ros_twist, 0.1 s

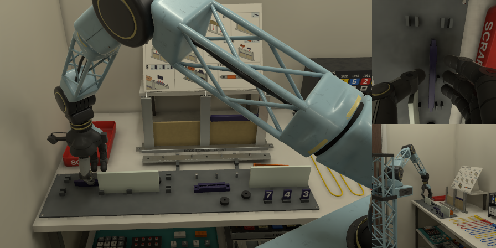R 813 305 53, 9 -4 -99, 89 -44 10, 30, tips 0 -28 176, 30 25 179, 0 25 179, -30 25 179. Base. Camera -116 449 761, 76 -39 -52, -46 -89 -1

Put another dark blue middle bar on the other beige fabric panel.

twist: {linear: {x: 0.000, y: 0.000, z: 0.000}, angular: {x: 0.00, y: 0.00, z: 0.00}}
gripper: {position: 0.030}
thumb: {thumb_x: 0.000, thumb_y: 0.000, thumb_z: 0.000}
index: {index_x: 0.000, index_y: 0.000, index_z: 0.000}
middle: {middle_x: 0.000, middle_y: -0.016, middle_z: -0.005}
ring: {ring_x: 0.000, ring_y: 0.024, ring_z: 0.000}
cmd_vel: {linear: {x: 0.000, y: 0.000}, angular: {z: 0.00}}
